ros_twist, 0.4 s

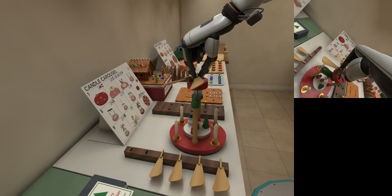R 604 -89 296, 0 -23 -97, 93 -37 8, 0, tips 20 54 176, 23 75 179, 9 64 90, -14 61 80, -31 59 73. Base. Camera 767 499 485, 3 -91 -41, -100 1 -10

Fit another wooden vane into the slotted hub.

twist: {linear: {x: -0.007, y: -0.002, z: -0.025}, angular: {x: -0.05, y: -0.04, z: -0.04}}
gripper: {position: 0.000}
thumb: {thumb_x: 0.000, thumb_y: 0.000, thumb_z: 0.000}
index: {index_x: 0.000, index_y: 0.000, index_z: 0.000}
middle: {middle_x: 0.000, middle_y: 0.000, middle_z: 0.000}
ring: {ring_x: 0.000, ring_y: 0.000, ring_z: 0.000}
little: {little_x: 0.000, little_y: 0.000, little_z: 0.000}
cmd_vel: {linear: {x: 0.000, y: 0.000}, angular: {z: 0.000}}
